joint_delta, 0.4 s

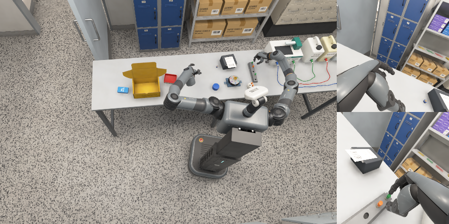R joints 77 45 -98 38 -33 46 128, 743 -192 1002, -7 8 -99, 77 64 0, 9, tips 17 29 123, 25 64 125, 6 44 75, -13 40 67. L joints 77 125 -97 132 -138 18 -46, 490 344 1099, 55 -59 -59, -67 -74 11, 53, tips 17 1 123, 28 -93 125, 6 -44 75, -13 -40 67. Torso joints 739. Base. Camera -555 450 2639, 38 3 -93, 17 -98 3

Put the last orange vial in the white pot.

R475492500510495467498501t500499500i500500500m500500500r500500500 L500500500500500500500499t500500500i500500500m500500499r500500500 B500500500
